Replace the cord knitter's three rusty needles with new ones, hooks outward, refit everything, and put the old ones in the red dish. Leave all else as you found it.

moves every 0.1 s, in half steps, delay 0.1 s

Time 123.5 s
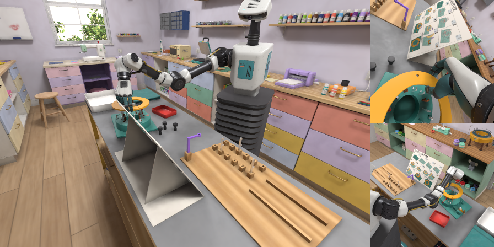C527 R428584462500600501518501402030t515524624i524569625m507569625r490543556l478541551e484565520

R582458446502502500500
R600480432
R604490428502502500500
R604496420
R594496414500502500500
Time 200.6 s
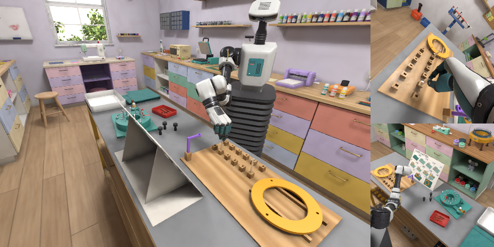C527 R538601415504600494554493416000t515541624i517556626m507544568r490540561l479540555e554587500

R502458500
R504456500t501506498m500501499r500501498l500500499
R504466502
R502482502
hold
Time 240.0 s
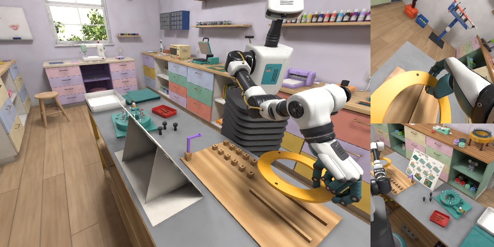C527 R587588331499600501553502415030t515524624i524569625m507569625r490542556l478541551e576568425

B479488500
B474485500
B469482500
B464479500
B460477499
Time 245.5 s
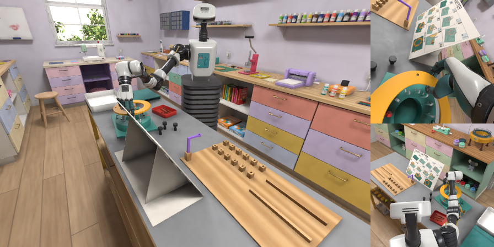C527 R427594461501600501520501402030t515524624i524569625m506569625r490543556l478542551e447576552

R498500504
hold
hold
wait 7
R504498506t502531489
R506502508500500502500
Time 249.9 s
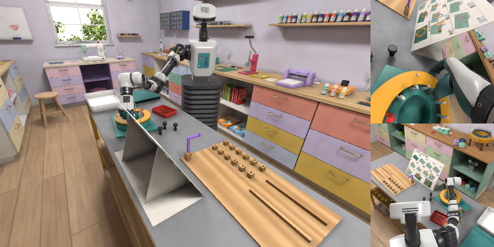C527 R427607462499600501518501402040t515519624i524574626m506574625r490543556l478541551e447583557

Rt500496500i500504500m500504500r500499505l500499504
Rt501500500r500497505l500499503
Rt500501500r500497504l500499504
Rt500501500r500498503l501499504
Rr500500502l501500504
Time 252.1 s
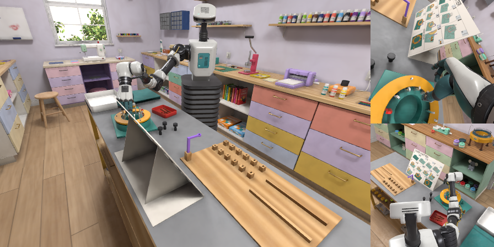C527 R427594462499600501518501402068t515491624i517603625m505544582r490540566l479539560e446578553

Rm501499489
Ri499502499m501500496
hold
R516496500498496500500t500511501i499488500
R540496498498488500500t500516501
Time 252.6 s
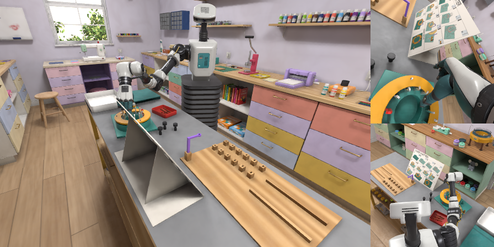C527 R428594462499600500519500402067t515490623i515600625m507544575r490540566l479539560e447578553

R572496496500478500500t500515501i500489500
R604496494500466500500t500512500i500489500
R622498492500460498500t500514500i500487500
R622504492500460498500t500514500i500488500
R600518492500468498500t500512500i500489500
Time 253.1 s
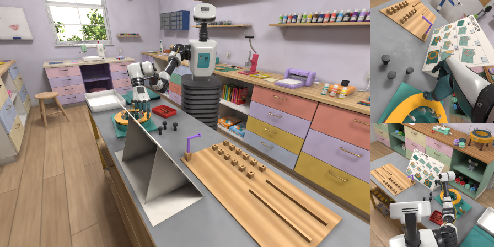C527 R454595460499600500547500412033t515514624i515579625m507544575r490540566l479539560e459581549

R566538496500478498500i500495500
R534552500t500501500i500496500
R514552502500496500500t500502500
R504534502t501505499i501492499m500500499l500500499
R502514502t500502500i500499500m499500500l500499500
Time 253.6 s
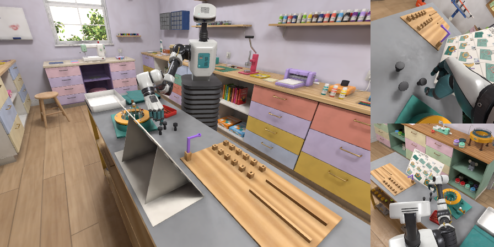C527 R463606459500600500556500417021t515521624i515571625m507544574r490540566l479539560e465586550

Rl500499500
Rl500500501
hold
Rl500501500
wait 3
R506510506
R510524508
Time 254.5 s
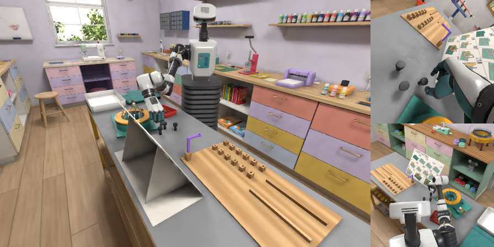C527 R463607459500600500556500417021t515522624i515572625m506544574r490540566l478539560e465586550

R510532508
R504526504
R502516502
hold
hold
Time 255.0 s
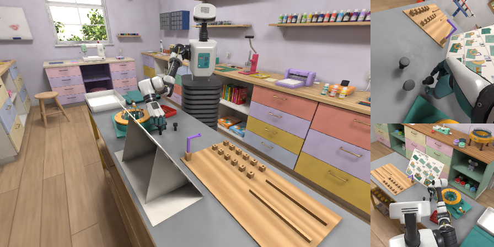C527 R464614460500600500556500417021t515522624i515572625m506544574r490540566l478539560e466589552

Rt500505500i500494500
Ri500490500
Rt500505500i500495500
Rt500505500i500495500
Rt500501500
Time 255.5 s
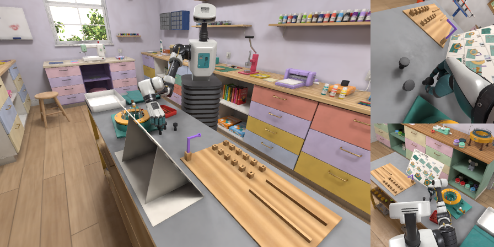C527 R464614460500600500556500417013t515526625i515565626m506544574r490540566l478539560e466589552

Rt500506498i501491497m500500499r500501499l501500499
Rt501512496i502485495m501500497r500500497l501500497
Rt502517495i503483494
Ri502485495m500500497r500500497
Rm500500497r500500497l500500498
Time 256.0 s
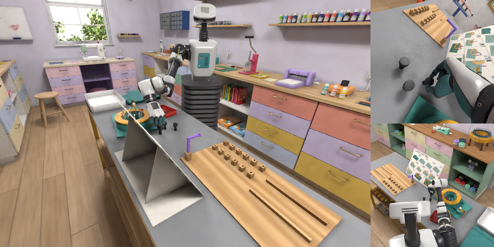C527 R464614460500600500556500417011t515527624i516562625m507544571r490540563l479539557e466589552

Rm500500497l501500498
Rm500500497r500500497l501501498
Rm500500497r500500497l500501498
R502494502
R502478502m500500497r500501498l500500498
R502460502
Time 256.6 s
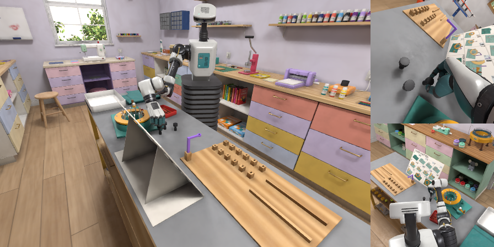C527 R464614460500600500556500417011t515527624i515562625m507544567r490540558l479540554e466589552

R502454502m500500497r500501498l500501498
R502460504
R502472504
Rm500501499r499502499l500501499
hold
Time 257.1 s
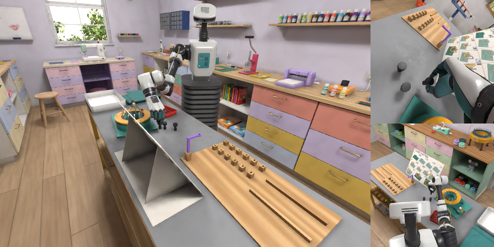C527 R465605460500600500556500417011t515527624i515562625m507544563r490541556l478541551e465586550

hold
hold
R502478502
R500456502
R490436504500496500500
R476430508500488500500
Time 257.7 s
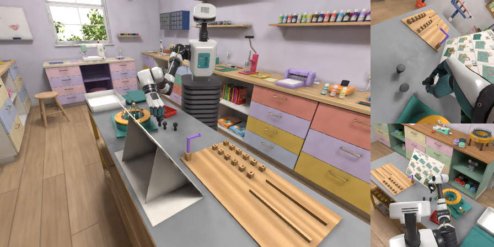C527 R464598460500600500557500418012t515527624i515562625m507545563r490543556l478542551e464583548

R446444514502474500500
R420466518504462500500
R404484520504458500500
R410492520502458500500
R434498518502468502500
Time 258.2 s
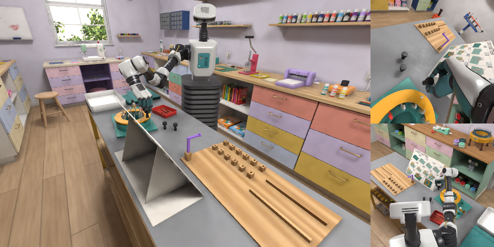C527 R441591464499600502581502442012t515527624i515562625m507545563r490543556l478542551e452567544

R460500512502480502500
R484502508500490502500
hold
hold
hold
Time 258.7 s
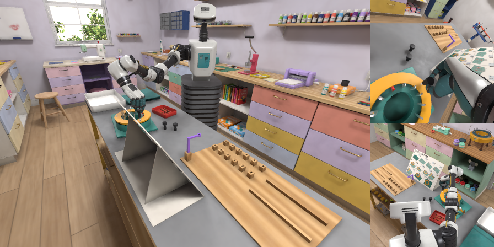C527 R438592465498600502585503447012t515527624i515562625m507545563r490543556l478542551e450562543

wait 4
R502500502
R502508502
R502514504
R502516504502500498500
R502512504
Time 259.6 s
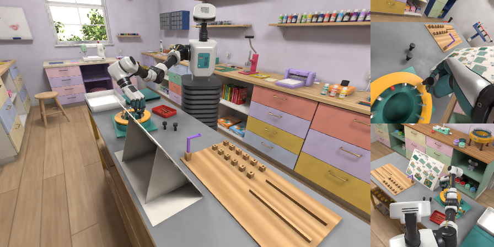C527 R438594465498600503585503447012t515527624i515562625m507545563r490543556l478542551e451563543

hold
hold
hold
R500496502498526502500
R500496502498554502500
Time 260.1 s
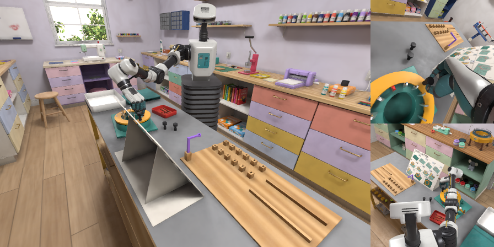C527 R438596465499600503581503442012t516527624i515562625m507545563r490543556l478542551e450566544

R500498502500576500500
R500498502500590498500
R500498502500600500500
R500498504500604500500
R500498504500604500500
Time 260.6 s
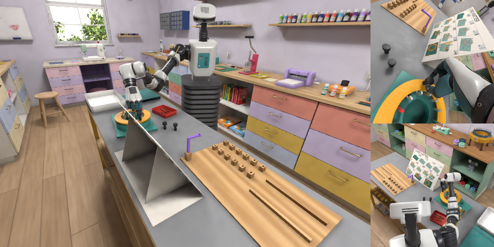C527 R437596465501600504523503403011t516527624i515562625m507545563r490543556l478542551e450583555

R500498504500604500500
R500498504500604502500
R500498504500604502500
R502498504502602502500
R502498504502602500500
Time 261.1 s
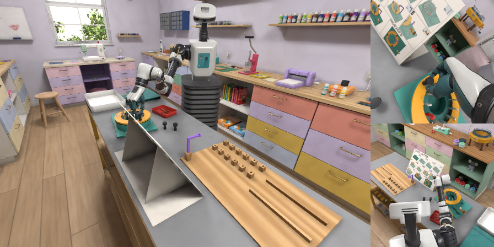C527 R437596466504600500435503424012t515527624i515562625m507545563r490543556l478542551e468588550

R502496504502604502500
R502494504502602502500
R504492504502590502500
R504490504500570502500
R502490504500542502500
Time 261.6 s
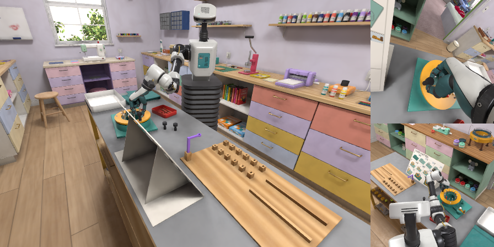C527 R437596466503600497400503506011t514527624i515562625m507545563r490543556l478542551e478575540

hold
hold
hold
Rt501510498i501492498
Rt500501500i500499500
Rt500498500i500502500
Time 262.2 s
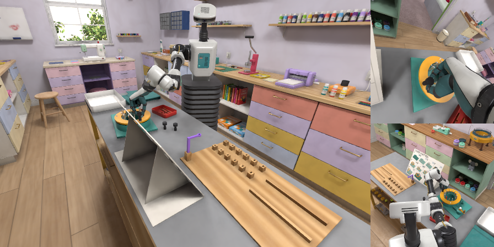C527 R437596466502600497401502513013t514526624i515563625m507545563r490543556l478542551e479573539

Rt500496500i500504500
Rt500495500i500507500m500500502r500499502l500499501
Rt501495500i500507500m500498504r500499504l501498503
Rt501498500m500500506l501498506
Rt501500500m500500506r500499506l500499504
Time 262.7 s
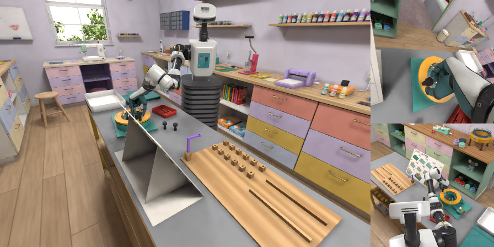C527 R437595466502600497401502513022t514521624i515571625m507544567r490542559l478540554e479572538

R508498502500500496500t501497500i500505500m499500506
R518498500502500490500m499499505r500500503l500500502
R528498500502498488500r500500502
R534496508502492492500m500500502r500500502
R536498516502486498500l501500502
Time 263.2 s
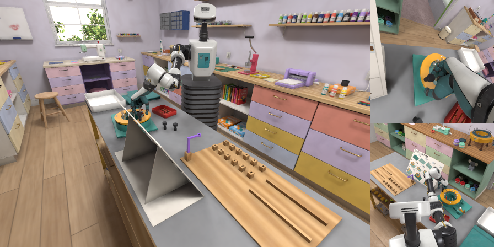C527 R442595466508600499401509511029t515518624i515581625m506544574r490541564l478540558e480572538

R534498518500484500500r500500502
R534500516500484498500i500490500r500499501
R536500516500484498500i501487500l500499501
R536498502500484500500i502486500
R528498472500484500500
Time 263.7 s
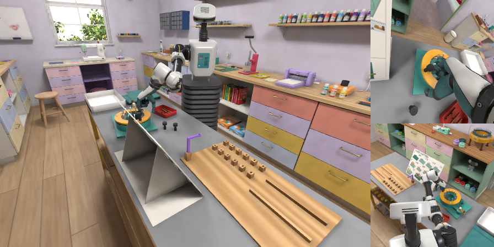C527 R450595469509600500400509498027t515517624i515575625m506544574r490540566l478539560e484579542

R506496456500484500500i501499500
R478496464500484500500i500503500
R462496486500486500500i500504500
R466494512498486500500
R476496526498484500500
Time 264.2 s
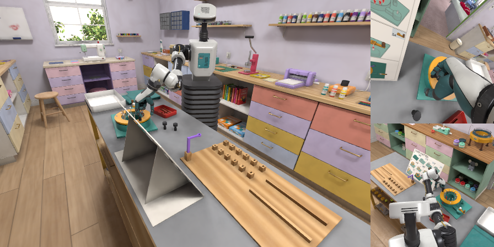C527 R445595463509600501402509482026t515518624i517574625m506544574r490540566l478539560e481575540

R484496530500484500500i499502500
R488498534502486502500i498504500
R494498538502488502500i496503500
R504498538502488500500i495496500
R516498532502488500500i497491500
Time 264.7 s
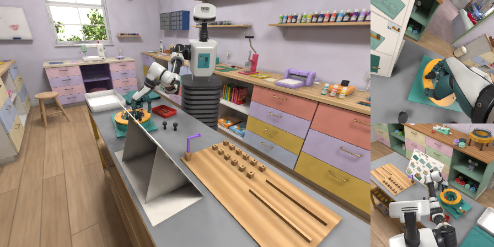C527 R442595469508600502405508469032t515518624i515585626m506544574r490540566l478539560e477584545

R524498524502488500500i499489499
R528500524500486500500i501489499
R530498512500484500500i501491499
R534498484500484500500
R524496462500484500500i501501500
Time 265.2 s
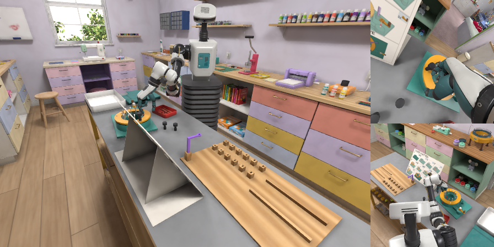C527 R450596471507600503411508456026t515517624i514573625m506544574r490540566l478539560e480588548

R496496458500486500500i501503501
R474496472500486498500
R466496498500486500500
R470496516498484500500i500501500
R476496522500486500500
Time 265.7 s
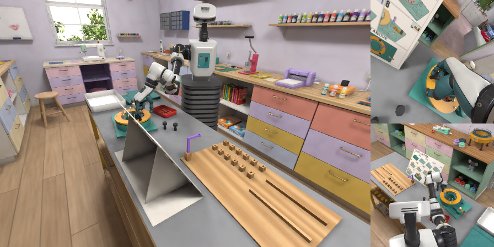C527 R445596466508600504417509444026t515518624i517574626m506544574r490540566l478539560e475585546

R478496526500488502500
R480496532502488502500i497502500
R488498538502488502500
R502498536502486500500i497491499
R514498532500486500500i498489499
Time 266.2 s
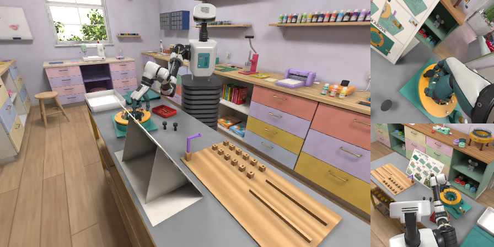C527 R440596473506600505425508434032t515518624i514585626m506544574r490540566l478539560e469590552

R518498532500486500500i500488499
R526498522500484500500i501491499
R538496498502484500500i501495500
R536498474502486498500i501501501
R512496458500486500500i501503501
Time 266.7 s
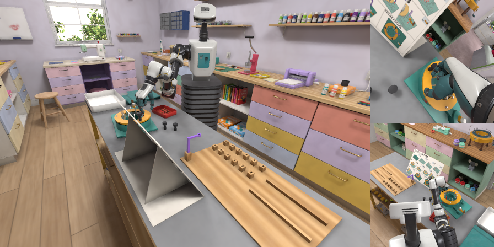C527 R448596473506600507436509424026t515518624i515574625m506544574r490540566l478539560e472592553

R486496462500486500500
R472496484500486500500
R468496504498484500500
R470496512498484500500i499502500
R470496516500488502500
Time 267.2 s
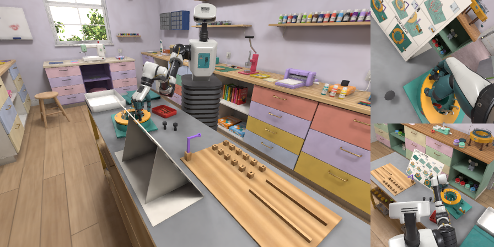C527 R443596469505600507449509415028t515518624i518577626m506544574r490540566l478539560e466589552

R472496524500488502500i496502500
R478498530500488502500
R490498534502488500500i497491499
R502496534502486500500i500489499
R506496534500484500500i501490499
